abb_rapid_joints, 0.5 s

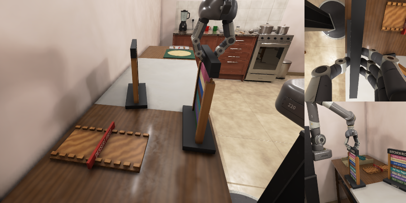R joints -8 -10 -60 130 -27 64 -46, 257 -298 332, 2 0 -100, 95 -31 2, 19, tips 0 -23 175, 30 20 178, 0 20 178, -30 20 178. Torso joints 848. Base. Camera 538 224 463, -13 -85 -51, -99 15 0
MoveAbsJ [-7.8,-9.7,-60.4,129.5,-27.2,64.4,-46.2], vmax, fine, tool0;
g_MoveTo 19.5;
Set_thumb [0.0,-22.9,174.7];
Set_index [30.3,20.0,177.6];
Set_middle [0.0,19.9,177.8];
Set_ring [-30.3,20.0,177.5];
Set_torso [847.5];
Set_base [0.0,0.0,0.0];

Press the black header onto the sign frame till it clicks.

MoveAbsJ [-7.6,-10.1,-60.8,130.4,-26.2,62.4,-45.8], vmax, fine, tool0;
g_MoveTo 4.8;
Set_thumb [0.0,6.8,160.7];
Set_index [30.3,4.4,172.0];
Set_middle [0.0,1.9,170.8];
Set_ring [-30.3,4.4,171.9];
Set_base [-0.1,0.0,0.0];
